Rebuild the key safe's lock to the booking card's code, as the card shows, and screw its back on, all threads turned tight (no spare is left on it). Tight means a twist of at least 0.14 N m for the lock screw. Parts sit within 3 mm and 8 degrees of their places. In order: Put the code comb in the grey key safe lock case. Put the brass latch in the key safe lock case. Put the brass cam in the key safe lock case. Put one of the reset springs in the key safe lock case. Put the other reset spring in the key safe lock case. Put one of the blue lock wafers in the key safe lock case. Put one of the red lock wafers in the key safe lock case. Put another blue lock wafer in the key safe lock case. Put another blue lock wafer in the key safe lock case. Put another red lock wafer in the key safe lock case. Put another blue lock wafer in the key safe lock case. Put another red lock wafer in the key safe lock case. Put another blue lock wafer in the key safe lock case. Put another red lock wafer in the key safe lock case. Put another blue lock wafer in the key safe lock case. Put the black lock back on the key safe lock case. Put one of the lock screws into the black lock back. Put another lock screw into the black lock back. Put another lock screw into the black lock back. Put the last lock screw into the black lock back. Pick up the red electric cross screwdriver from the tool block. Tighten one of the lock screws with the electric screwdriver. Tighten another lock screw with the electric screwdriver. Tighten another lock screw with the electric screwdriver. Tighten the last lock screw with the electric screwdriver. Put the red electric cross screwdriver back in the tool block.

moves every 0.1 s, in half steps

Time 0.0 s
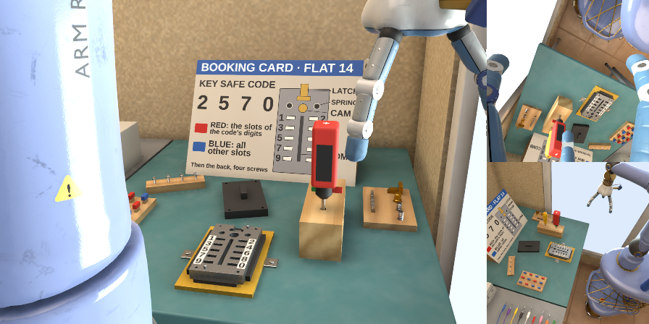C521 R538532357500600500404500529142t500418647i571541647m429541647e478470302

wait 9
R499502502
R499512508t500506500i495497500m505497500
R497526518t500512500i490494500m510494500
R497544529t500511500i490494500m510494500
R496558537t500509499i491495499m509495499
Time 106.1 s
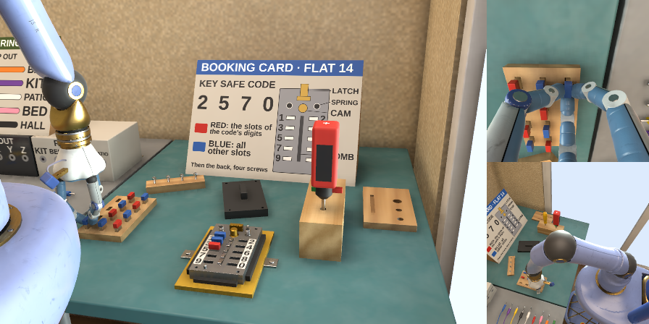C521 R419600446500600500427500568004t500489646i509506646m493504644e404463415

hold
R500496500
R500484500
R503472499500502500500e488482482
R515464491500510500500e494476478
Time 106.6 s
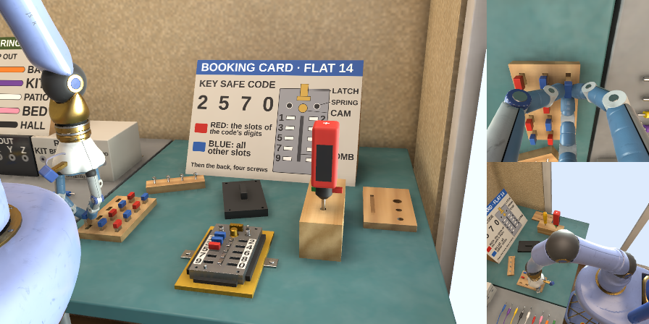C521 R420596446500600501427500569005t500489646i509507646m493504645e403461413

R527462481500520500500e503472477
R550466468497536501500
R566474460497546501500i492492494m506497497
R575480455498554499500
R576484451498556499500
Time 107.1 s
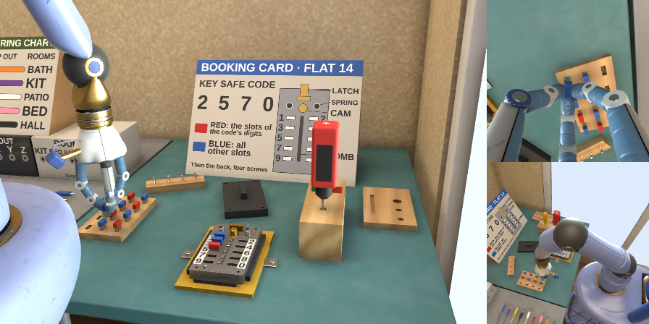C521 R435588436500600500458500591005t500489646i510506646m493504645e408454409

R577486449497556501500t500508496i491491494
R579488450499556502500m505497497e539490494
R579490450500556500500i492491494
R577492449498556499500
R579494450497556501500
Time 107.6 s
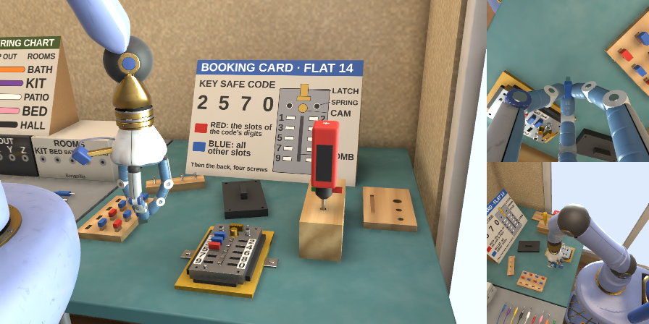C521 R453586424498600500503500600005t500489646i510506646m493504645e420452407

R579498450499556502500
R579500450500556500500
R577502449498556499500
R573506452498554499500e546520510
R569512457500550500500e547524512
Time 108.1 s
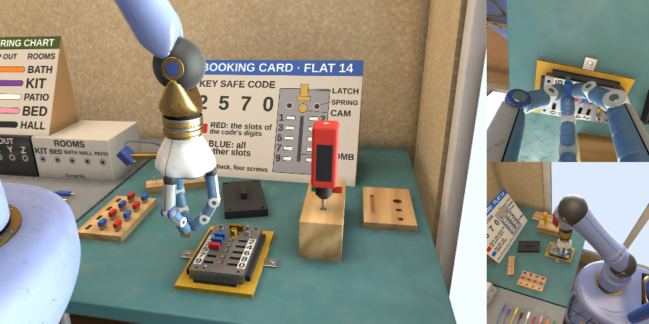C521 R476587410497600501556501583005t500489646i510506646m493504645e434454408

R553520465500540500500
R536526476500526500500m505498498
R518524488500514500500
R506520496
hold
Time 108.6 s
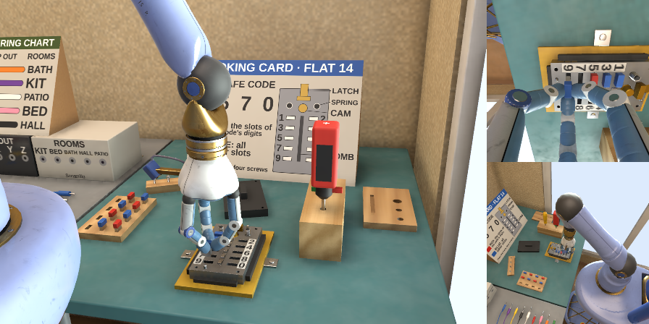C521 R482592405497600501570502572005t500489646i510506646m493504645e443460410

hold
hold
hold
R500502500
R497504501499498497500
R497508501498498495500
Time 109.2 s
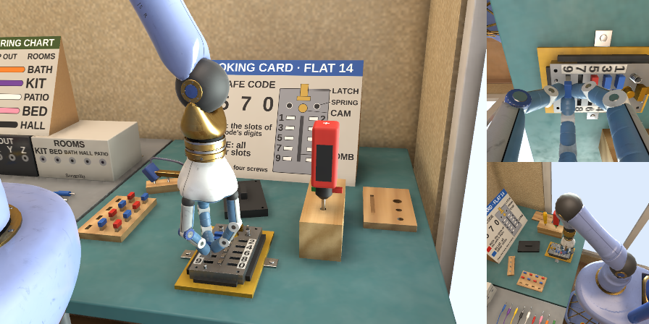C521 R482593405498600501569501572005t500489646i510506646m493504645e443460411

R498508499500498496500
R501508498
R503506499i491490494m504498498
R504506502
R502506501
